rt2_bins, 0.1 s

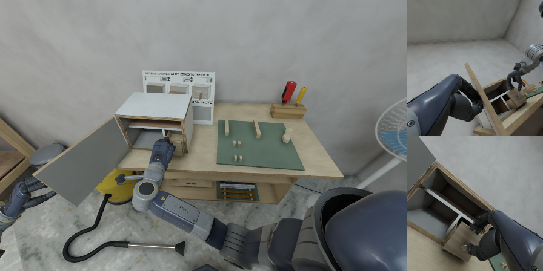R 572 -25 110, 65 -31 -69, 63 -30 72, 29, tips 14 25 124, 24 69 125, 6 68 126, -10 40 66, -22 39 59. L 536 339 114, 41 -86 -29, -13 26 -96, 8, tips 19 -34 124, 20 -55 125, 4 -59 127, -12 -50 122, -28 -52 109. Base. Head -20 43. Camera 110 -26 598, 69 -25 -68, -34 -94 0

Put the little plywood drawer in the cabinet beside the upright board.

0 132 127 120 126 124 128 178 128 128 128 128 128 128 128 128 128 128 128 128 128 128 128 128 128 128 128 128 128 255 128 128 128 128 128 128 128 128 128 128 128 128 128 128 128 128 128 128 128 128
